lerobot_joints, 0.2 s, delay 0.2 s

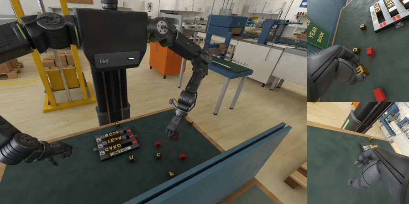R joints 57 74 -108 106 110 -53 -115, 251 -304 929, 0 0 -100, -61 79 0, 37, tips 12 15 104, 20 65 106, 6 64 105, -8 34 55, -18 33 50. L joints 22 64 -68 118 52 -36 -11, 326 188 930, -5 7 -100, -44 89 9, 19, tips 13 -22 104, 20 -54 105, 5 -54 105, -9 -35 48, -18 -34 43. Torso joints 924. Base. Camera 751 -171 1474, -73 42 -54, 46 88 5
{"right_j1.pos": 56.7, "right_j2.pos": 74.2, "right_j3.pos": -107.7, "right_j4.pos": 106.1, "right_j5.pos": 109.5, "right_j6.pos": -52.8, "right_j7.pos": -115.4, "right_grip.pos": 46, "right_thumb_x.pos": 12.2, "right_thumb_y.pos": 14.7, "right_thumb_z.pos": 104.4, "right_index_x.pos": 20.3, "right_index_y.pos": 64.6, "right_index_z.pos": 105.6, "right_middle_x.pos": 5.8, "right_middle_y.pos": 64.0, "right_middle_z.pos": 104.9, "right_ring_x.pos": -8.4, "right_ring_y.pos": 33.6, "right_ring_z.pos": 55.2, "right_little_x.pos": -17.7, "right_little_y.pos": 33.3, "right_little_z.pos": 49.5, "left_j1.pos": 22.1, "left_j2.pos": 64.4, "left_j3.pos": -67.9, "left_j4.pos": 117.8, "left_j5.pos": 52.4, "left_j6.pos": -36.4, "left_j7.pos": -11.4, "left_grip.pos": 24, "left_thumb_x.pos": 13.0, "left_thumb_y.pos": -22.0, "left_thumb_z.pos": 104.1, "left_index_x.pos": 19.6, "left_index_y.pos": -53.8, "left_index_z.pos": 104.9, "left_middle_x.pos": 5.3, "left_middle_y.pos": -53.9, "left_middle_z.pos": 105.4, "left_ring_x.pos": -8.7, "left_ring_y.pos": -34.6, "left_ring_z.pos": 48.0, "left_little_x.pos": -18.0, "left_little_y.pos": -34.4, "left_little_z.pos": 43.2, "t1.pos": 923.9, "forward.pos": 0.0, "left.pos": 0.0, "turn_left.pos": 0.0}

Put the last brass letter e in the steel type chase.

{"right_j1.pos": 56.7, "right_j2.pos": 74.2, "right_j3.pos": -107.7, "right_j4.pos": 106.0, "right_j5.pos": 109.6, "right_j6.pos": -52.8, "right_j7.pos": -115.5, "right_grip.pos": 46, "right_thumb_x.pos": 12.3, "right_thumb_y.pos": 14.6, "right_thumb_z.pos": 104.4, "right_index_x.pos": 20.3, "right_index_y.pos": 65.0, "right_index_z.pos": 105.5, "right_middle_x.pos": 5.7, "right_middle_y.pos": 63.8, "right_middle_z.pos": 104.9, "right_ring_x.pos": -8.4, "right_ring_y.pos": 33.6, "right_ring_z.pos": 55.2, "right_little_x.pos": -17.5, "right_little_y.pos": 33.3, "right_little_z.pos": 49.1, "left_j1.pos": 2.6, "left_j2.pos": 38.2, "left_j3.pos": -60.0, "left_j4.pos": 126.9, "left_j5.pos": 0.5, "left_j6.pos": -68.4, "left_j7.pos": 40.0, "left_grip.pos": 5, "left_thumb_x.pos": 14.0, "left_thumb_y.pos": -36.4, "left_thumb_z.pos": 99.8, "left_index_x.pos": 18.7, "left_index_y.pos": -46.7, "left_index_z.pos": 102.5, "left_middle_x.pos": 5.0, "left_middle_y.pos": -46.8, "left_middle_z.pos": 102.8, "left_ring_x.pos": -8.6, "left_ring_y.pos": -35.6, "left_ring_z.pos": 47.0, "left_little_x.pos": -17.8, "left_little_y.pos": -34.9, "left_little_z.pos": 42.6, "t1.pos": 923.9, "forward.pos": -0.1, "left.pos": 0.0, "turn_left.pos": 0.0}
